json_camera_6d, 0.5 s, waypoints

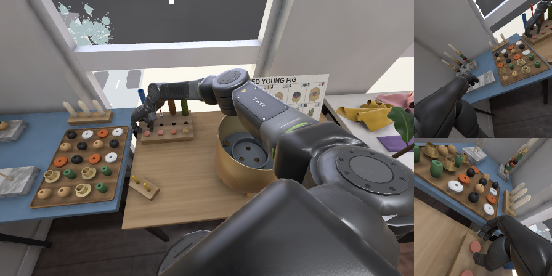R -277 -38 778, -2 60 80, -100 1 -3, 32, tips 15 23 124, 24 70 125, 6 70 125, -10 40 66, -22 39 59. L -547 208 254, -1 60 80, 36 75 -56, 96, tips 14 31 112, 21 -124 112, 4 -125 113, -13 -125 110, -29 -121 89. Base. Head -36 52. Camera 676, 2 -60 -80
{"right": {"position": [-0.277, -0.038, 0.778], "rotation": [0.023, 0.797, -0.604, -1.000, 0.008, -0.029], "gripper": 0.032, "thumb": [0.015, 0.023, 0.124], "index": [0.024, 0.070, 0.125], "middle": [0.006, 0.070, 0.125], "ring": [-0.010, 0.040, 0.066], "little": [-0.022, 0.039, 0.059]}, "left": {"position": [-0.547, 0.208, 0.254], "rotation": [0.932, -0.282, 0.227, 0.362, 0.746, -0.559], "gripper": 0.096, "thumb": [0.014, 0.031, 0.112], "index": [0.021, -0.124, 0.112], "middle": [0.004, -0.125, 0.113], "ring": [-0.013, -0.125, 0.110], "little": [-0.029, -0.121, 0.089]}, "base": [0.000, 0.000, 0.000], "head": [-0.629, 0.904]}

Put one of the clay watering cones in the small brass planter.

{"right": {"position": [-0.274, -0.036, 0.782], "rotation": [0.023, 0.802, -0.597, -1.000, 0.008, -0.027], "gripper": 0.026, "thumb": [0.015, 0.028, 0.124], "index": [0.024, 0.067, 0.125], "middle": [0.006, 0.066, 0.125], "ring": [-0.010, 0.040, 0.065], "little": [-0.021, 0.039, 0.058]}, "left": {"position": [-0.547, 0.208, 0.254], "rotation": [0.932, -0.282, 0.226, 0.362, 0.746, -0.559], "gripper": 0.096, "thumb": [0.015, 0.031, 0.112], "index": [0.021, -0.124, 0.111], "middle": [0.004, -0.125, 0.113], "ring": [-0.013, -0.125, 0.110], "little": [-0.029, -0.121, 0.088]}, "base": [0.000, 0.000, 0.000], "head": [-0.627, 0.903]}
